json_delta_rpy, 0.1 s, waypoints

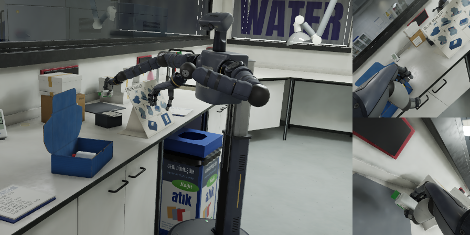R 431 -863 106, 11 -36 -93, 27 -89 38, 21, tips 16 27 124, 20 63 126, 4 62 125, -12 60 122, -28 58 109. L 470 233 252, 10 -15 -98, -56 81 -18, 54, tips 15 -12 124, 21 -81 126, 4 -82 126, -12 -82 122, -28 -84 109. Base. Camera 1158 1859 622, -42 -88 -23, -91 41 6

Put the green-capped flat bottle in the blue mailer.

{"right": {"position": {"x": -0.8, "y": -1.7, "z": 0.5}, "rotation": {"roll": 0.1, "pitch": -0.1, "yaw": 0.1}, "grip": 0.07, "thumb": {"thumb_x": 1.7, "thumb_y": 23.2, "thumb_z": -7.5}, "index": {"index_x": 0.3, "index_y": -15.8, "index_z": -5.5}, "middle": {"middle_x": 0.4, "middle_y": -5.1, "middle_z": -2.3}, "ring": {"ring_x": -0.2, "ring_y": -2.6, "ring_z": -0.4}, "little": {"little_x": 0.2, "little_y": 0.1, "little_z": -0.1}}, "left": {"position": {"x": 0.2, "y": 0.1, "z": -0.2}, "grip": 0.56, "thumb": {"thumb_x": 0.1, "thumb_y": 0.3, "thumb_z": -0.1}, "index": {"index_x": 0.0, "index_y": 1.0, "index_z": 0.2}, "middle": {"middle_x": 0.0, "middle_y": -0.1, "middle_z": 0.0}, "ring": {"ring_x": 0.1, "ring_y": 0.0, "ring_z": -0.1}, "little": {"little_x": 0.0, "little_y": -0.2, "little_z": 0.0}}}
